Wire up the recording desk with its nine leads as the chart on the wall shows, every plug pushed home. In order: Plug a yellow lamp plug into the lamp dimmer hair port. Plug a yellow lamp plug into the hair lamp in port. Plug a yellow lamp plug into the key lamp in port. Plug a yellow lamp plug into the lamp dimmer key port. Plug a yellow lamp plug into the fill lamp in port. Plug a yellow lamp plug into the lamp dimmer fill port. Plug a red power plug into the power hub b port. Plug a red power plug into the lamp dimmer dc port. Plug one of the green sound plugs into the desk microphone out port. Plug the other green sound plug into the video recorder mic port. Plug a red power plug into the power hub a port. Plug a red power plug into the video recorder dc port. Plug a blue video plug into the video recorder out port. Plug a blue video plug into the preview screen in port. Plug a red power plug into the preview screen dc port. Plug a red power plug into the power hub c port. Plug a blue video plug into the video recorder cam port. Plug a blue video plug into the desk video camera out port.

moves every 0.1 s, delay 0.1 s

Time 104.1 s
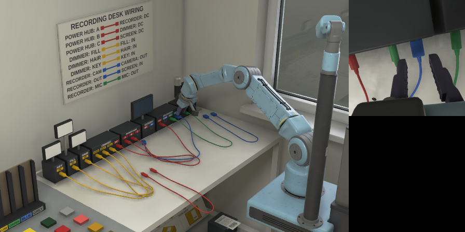C524 R504767854466589529566501575031e576696786

R467500459500514500500
R467500458500514500500
R468499458500514500500
R467500457500515500500
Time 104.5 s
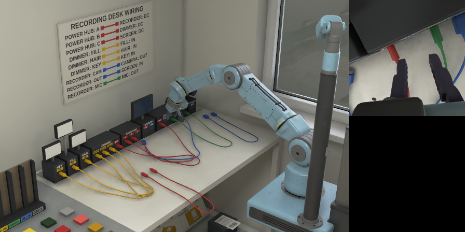C524 R491767836472589535580501560031e564689772

R467500458500515500500
R467500458500515500500
R468500459500514500500e472511468
R469500459500514500500e475514469
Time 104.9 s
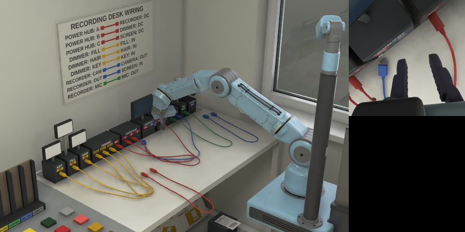C524 R477767817481590540592501540031e550690755

R473503465500512500500e477517475
R478508471501510500500
R483511479501508500500
R487512483500505500500
